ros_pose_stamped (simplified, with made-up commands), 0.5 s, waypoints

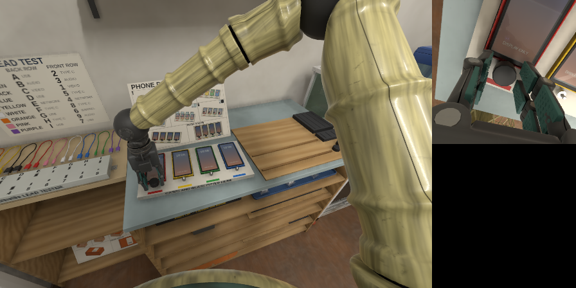R 516 224 903, 0 0 -100, 37 -93 0, 41. Base. Camera 135 0 1391, 76 0 -65, 1 -100 0
pose: {position: {x: 0.5158, y: 0.2238, z: 0.9027}, orientation: {x: -0.982, y: -0.190, z: -0.001, w: 0.000}}
gripper: {position: 0.0411}
base: {forward: 0.0000, left: 0.0000, turn_left: 0.000}

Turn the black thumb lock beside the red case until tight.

pose: {position: {x: 0.5159, y: 0.2234, z: 0.9028}, orientation: {x: -0.739, y: -0.674, z: 0.001, w: -0.003}}
base: {forward: -0.0001, left: 0.0001, turn_left: 0.000}
